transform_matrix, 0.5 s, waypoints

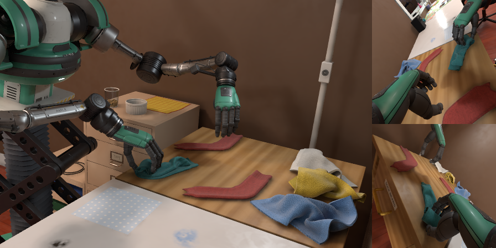R 417 -95 198, 19 7 -98, 92 33 20, 35, tips 15 23 124, 21 72 125, 4 74 125, -12 71 122, -28 73 109. L 585 112 263, 1 0 -100, -25 97 0, 42, tips 15 -18 124, 21 -75 125, 4 -75 126, -13 -76 122, -27 -78 109. Base. Camera 748 -1022 670, -22 92 -33, 97 25 7
right matrix: -0.332 0.923 0.193 0.417 0.943 0.325 0.067 -0.095 0.000 0.204 -0.979 0.198; gripper: 0.035; thumb: 0.015 0.023 0.124; index: 0.021 0.072 0.125; middle: 0.004 0.074 0.125; ring: -0.012 0.071 0.122; little: -0.028 0.073 0.109
left matrix: -0.969 -0.245 0.008 0.585 -0.245 0.970 0.004 0.112 -0.009 0.002 -1.000 0.263; gripper: 0.042; thumb: 0.015 -0.018 0.124; index: 0.021 -0.075 0.125; middle: 0.004 -0.075 0.126; ring: -0.013 -0.076 0.122; little: -0.027 -0.078 0.109
base: 0.000 0.000 0.000

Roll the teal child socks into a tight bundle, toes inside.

right matrix: -0.334 0.911 0.242 0.424 0.943 0.323 0.085 -0.093 0.000 0.256 -0.967 0.196; gripper: 0.011; thumb: 0.016 0.039 0.122; index: 0.021 0.063 0.124; middle: 0.004 0.067 0.125; ring: -0.012 0.066 0.122; little: -0.028 0.067 0.109
left matrix: -0.969 -0.245 0.007 0.586 -0.245 0.970 0.004 0.113 -0.008 0.002 -1.000 0.263; index: 0.021 -0.076 0.125
